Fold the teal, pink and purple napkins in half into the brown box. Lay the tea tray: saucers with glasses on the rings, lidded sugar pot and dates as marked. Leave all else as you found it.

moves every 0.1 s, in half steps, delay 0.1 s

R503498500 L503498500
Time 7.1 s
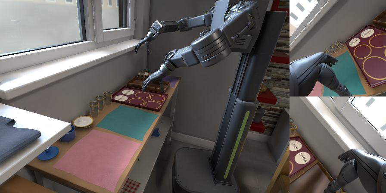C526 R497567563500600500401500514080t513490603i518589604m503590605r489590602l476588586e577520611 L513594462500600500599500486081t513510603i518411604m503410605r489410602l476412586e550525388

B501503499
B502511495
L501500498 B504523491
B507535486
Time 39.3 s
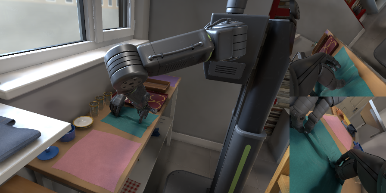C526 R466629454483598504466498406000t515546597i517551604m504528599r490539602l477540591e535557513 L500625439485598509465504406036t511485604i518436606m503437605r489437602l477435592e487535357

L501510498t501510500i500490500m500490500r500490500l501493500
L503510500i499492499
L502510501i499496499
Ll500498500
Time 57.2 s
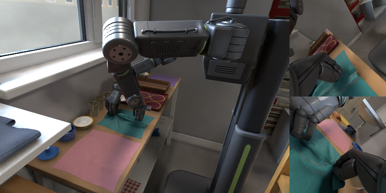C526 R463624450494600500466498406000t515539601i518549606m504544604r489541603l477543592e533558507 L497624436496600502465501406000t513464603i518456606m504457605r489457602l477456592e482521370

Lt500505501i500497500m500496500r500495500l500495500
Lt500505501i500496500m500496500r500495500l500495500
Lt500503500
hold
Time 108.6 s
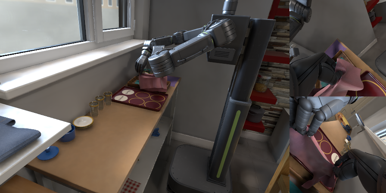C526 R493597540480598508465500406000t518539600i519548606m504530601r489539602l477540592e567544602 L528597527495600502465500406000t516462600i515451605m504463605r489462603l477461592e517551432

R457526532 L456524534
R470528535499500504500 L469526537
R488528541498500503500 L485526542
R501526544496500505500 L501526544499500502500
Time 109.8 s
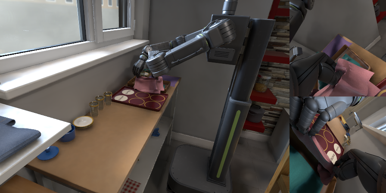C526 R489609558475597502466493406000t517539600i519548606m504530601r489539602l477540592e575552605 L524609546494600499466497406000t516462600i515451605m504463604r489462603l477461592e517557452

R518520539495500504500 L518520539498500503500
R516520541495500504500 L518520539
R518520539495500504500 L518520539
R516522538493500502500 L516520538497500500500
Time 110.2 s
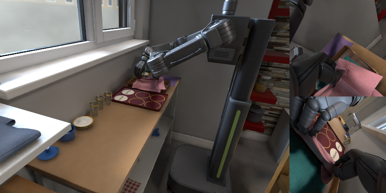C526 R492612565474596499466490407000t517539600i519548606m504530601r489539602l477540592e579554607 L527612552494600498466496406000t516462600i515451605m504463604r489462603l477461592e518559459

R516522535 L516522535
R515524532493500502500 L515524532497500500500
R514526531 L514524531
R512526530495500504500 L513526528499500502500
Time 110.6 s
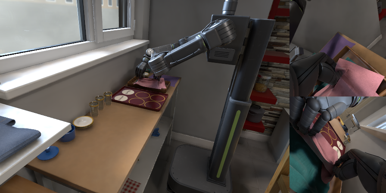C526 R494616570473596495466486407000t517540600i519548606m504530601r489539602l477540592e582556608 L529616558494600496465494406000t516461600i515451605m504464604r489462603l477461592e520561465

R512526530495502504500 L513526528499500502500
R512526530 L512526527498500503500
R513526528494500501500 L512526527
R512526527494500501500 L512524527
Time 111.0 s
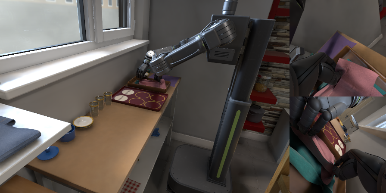C526 R496620575471596493466483408000t517540600i519548606m504530601r489539602l477540592e584559607 L530620562493600495465493406000t516462600i515451605m504464604r489462603l477461592e523563471

R512524524494500501500 L512524524499500502500
R510522523496500502500 L510520523
R509516517 L509516517
R506510512499500502500 L506510512
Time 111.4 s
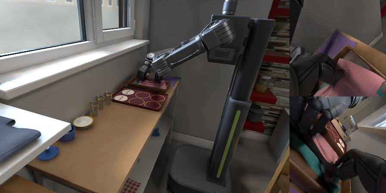C526 R497624579471595490466480408000t517540600i519548606m504530601r489539602l477540592e585561606 L532624566492600494465492407000t516461600i515451605m504464604r489462603l477461592e525564476

R504506505 L505506506
hold
R501500498
hold
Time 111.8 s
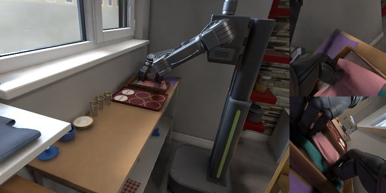C526 R498625580470595490466479408000t517540600i519548606m504530601r489539602l477540592e585562606 L532625568492600494465492407000t516461600i515451605m504464604r489462603l477461592e526564477

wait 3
R501498496 L499498494
L501498493
R499498494
L501498496
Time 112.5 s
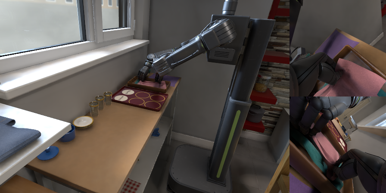C526 R498625580471595490466479408000t517540600i519548606m504530601r489539602l477540592e585562606 L532625567492600494465492407000t516461600i515451605m504464604r489462603l477461592e526564476

hold
hold
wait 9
R502492494503500500500 L501492493
R500484490507498498500t499517490i497480491 L499486489501500498500t500484491i502517493m501507496
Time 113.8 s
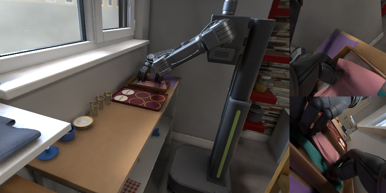C526 R497625580471595490466480408000t517540600i519548606m504530601r489539602l477540592e585562606 L532625567492600494465492407000t516461600i515451605m504464604r489462603l477461592e526564476

R496472482514494495500t499515492i498482492m500501500 L496474482504500498500t500487493i502516494m501506496
R492462474519492495500t498513494i497483493m500501501e479462511 L494462475507500498500t499489495i501514495m501505497e480486467
R490450467525490494500t498511495i499484493m500502501 L491452470510500497500t498490496e476482456
R490446464526490492500t499509496 L490446464511500496500t498490496i499513495m501504498
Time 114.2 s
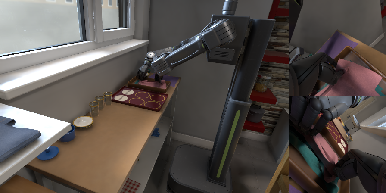C526 R496619577474596498470490405000t517540600i518548606m504531601r489539602l477540592e583557608 L531619564493600497465495406000t517462601i517452605m503464604r489462603l477461592e523563472

R489442461526488492500i502484494 L489444461t498491496i500512495
R489440459521486493500t497508496i497485494 L486442459507498498500t498492496
R487436455516484495500 L486438456504498498500
R487436452511484496500t497507497m500501501 L486438453t497492497m501503498
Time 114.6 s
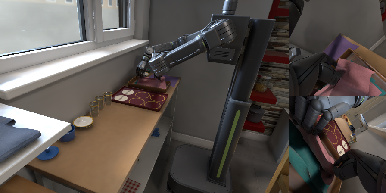C526 R495612572477597507476501403000t517540601i519548606m504532602r489539602l477540592e578550608 L529612559494600501466499406000t518463601i518452605m503464604r489462603l477461592e520560464

R485434451507484498500 L484436452t497492497i499511496
R485434451504484498500i497486494 L484436452
R486436453504484498500 L484436452
R486440453503484500500 L484440455
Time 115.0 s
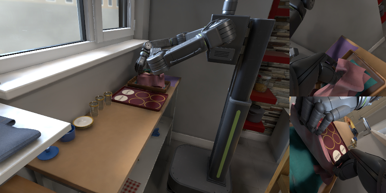C526 R492602564477597508484504401000t516540601i517548606m504532602r489539602l477540592e573546607 L526602552495600501466500406000t517463601i518452606m503464604r489462603l477461592e517556456

R489450461503488500500 L488450463
R492464471503490500500 L492464471
R496476482 L498478483
R499488492
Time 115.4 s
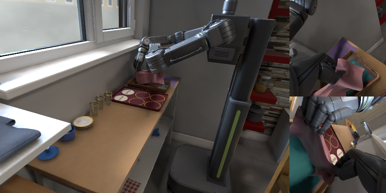C526 R490596559477597508490506401000t516540601i516548606m504532602r489539602l477540592e569543605 L524596547495600501466500406000t517463601i518452606m503464604r489462603l477461592e515553451

hold
hold
L501498498t497493497
hold
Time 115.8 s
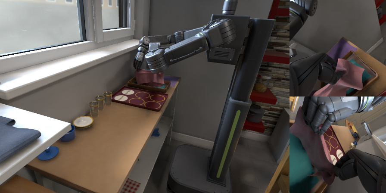C526 R490595559477597508490506401000t516540601i516548606m504532602r489539602l477540592e569543604 L524595547495600501466499406000t517463601i518452606m503464604r489462603l477461592e515553451

hold
hold
hold
hold
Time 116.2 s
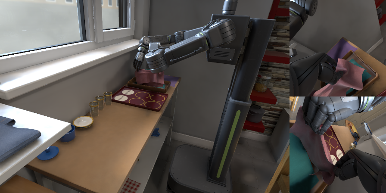C526 R490595559477597508490506401000t516540601i516548606m504532602r489539602l477540592e569543604 L524595547495600501466499406000t517463601i518452606m503464604r489462603l477461592e515553451

hold
hold
hold
hold
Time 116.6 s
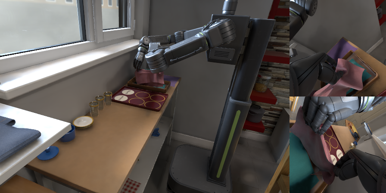C526 R490595559477597508490506401000t516540601i516548606m504532602r489539602l477540592e569543604 L524595547495600501466499406000t517463601i518452606m503464604r489462603l477461592e515553451

hold
R504496505500504500500 L504498505e497494508
R506496515499506502500 L507496513
R513492533498514503500e523492526 L514492531500502500500
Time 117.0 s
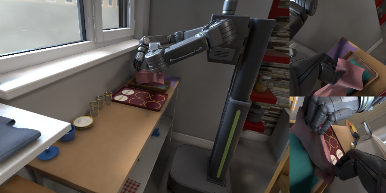C526 R491595560477597508489506401000t516540601i516548606m504532602r489539602l477540592e570543605 L525595548495600501466499406000t517463601i518452606m503464604r489462603l477461592e515552452

R520490549495518504500 L520488549
R527488566495522504500 L525488565
R531490577495522504500 L531488577
R535494585498518503500 L536490584
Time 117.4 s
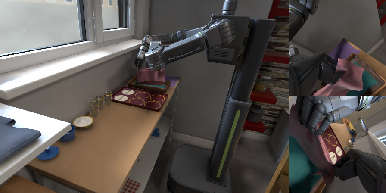C526 R494594569476597508479503402000t516540601i516548606m504532602r489539602l477540592e576542611 L528594556495600501465499406000t517463601i518452606m503464604r489462603l477461592e515552461

R536496587499512502500 L536494587
R538498588 L538498588
R538500588 L539500586
R538502588500502500500 L539502586e528494588
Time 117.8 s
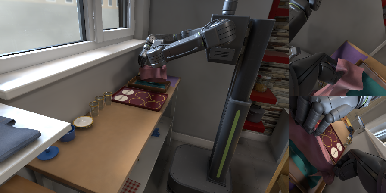C526 R499593582476597509474502404000t516540601i516548606m504532602r489539602l477540592e585541617 L533593570495600501465499406000t517463601i518452606m503464604r489462603l477461592e518552474

R538504585 L540502585e530492585
R535506578 L537506579e529484581
R531514567 L533512569e526480571
R523524551 L523522551e522486553
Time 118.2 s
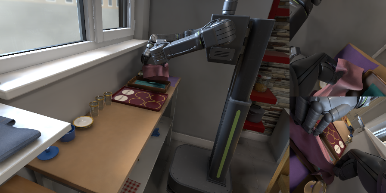C526 R505595596476597509473502404000t516540601i516548606m504532602r489539602l477540592e592541620 L539595584495600501465499406000t517463601i518452606m503464604r489462603l477461592e522550487

R515532532 L517532534e521500534
R507540513 L507540513503500500500e516512515
R500542497 L500542497
R494536482 L495538484503500500500
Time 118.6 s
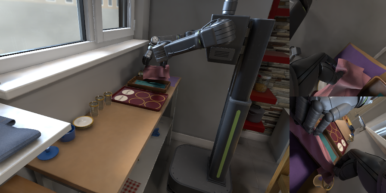C526 R506601599476597509473502404000t516540601i516548606m504532602r489539602l477540592e593543620 L540601586496600501465500406000t517463601i518452606m503464604r489462603l477461592e524551491

R488530473 L489530471503500500500
R485522463 L485522463e494526462
R482514458e475506486 L483516456504500498500
R482510455e473504486 L481512452
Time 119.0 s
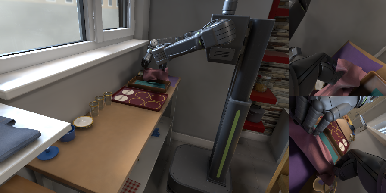C526 R504605595476597509473502404000t516540601i516548606m504532602r489539602l477540592e590545618 L538604582496600503465501406000t517463601i518452606m503464604r489462603l477461592e524554486

R481508452 L481510452506500499500
R481512452 L481512452
R483512454 L483514454504500498500
R483514456503500500500 L483516456504500498500
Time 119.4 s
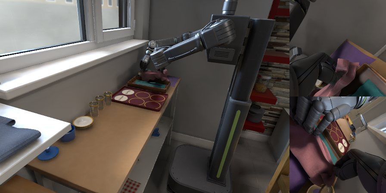C526 R500607587476597509473502404000t516540601i516548606m504532602r489539602l477540592e586546616 L535607575497600505465504406000t517463601i518452606m503464604r489462603l477461592e521557478

R486516459 L485516458504500498500
R486518459504500498500 L486518459506500499500
R488520460506500499500 L488520457506500499500
R486520459 L486520459506500499500
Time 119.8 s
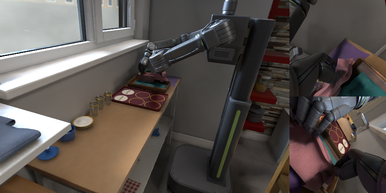C526 R498610581477597511473505404000t516540601i516548606m504532602r489539602l477540592e583548613 L532610569497600508465507407000t517463601i518452606m503464604r489462603l477461592e520559471

R488520460506500499500 L488520460505500496500
R488520460 L488522460505500496500
R489522461504500498500 L488522460
R489522461504500498500 L489524461506500499500
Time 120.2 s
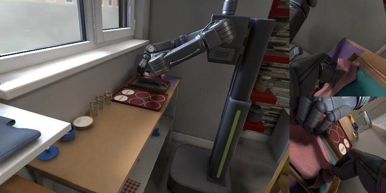C526 R496613576478597513473507404000t516540601i516548606m504532602r489539602l477540592e580549610 L530613563499599511465510407000t517463601i518452606m503464604r489462603l477461592e520561465

R490524464 L490524464506500499500
R489524466504500501500 L490526467506500499500
R490526467504500501500 L490526467504500498500
R490526467e474506475 L492526468504500498500
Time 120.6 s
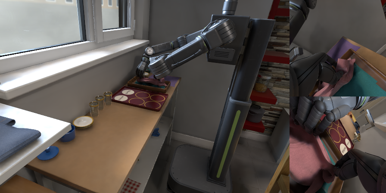C526 R495617571478596515473509404000t516540601i516548606m504532602r489539602l477540592e576551607 L529617559499599513465512407000t517463601i518452606m503464604r489462603l477461592e521563459

R491526470504500498500e475506473 L492526468504500498500
R491526470504500498500 L492528468504500498500
R491526470504500498500 L492528468505500496500
R492524471 L491526470
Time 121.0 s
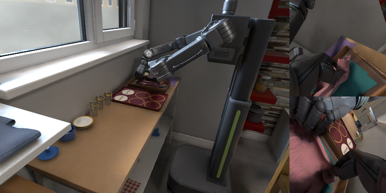C526 R493621567479596516474511404000t516540601i516548606m504532602r489539602l477540592e573552603 L527621554501599515465515407000t517463601i518452606m503464604r489462603l477461592e522565455

R492522474503500500500 L491522473506498499500e503504477
R495516481503500500500 L496516479
R497510485 L497512485
R499506492
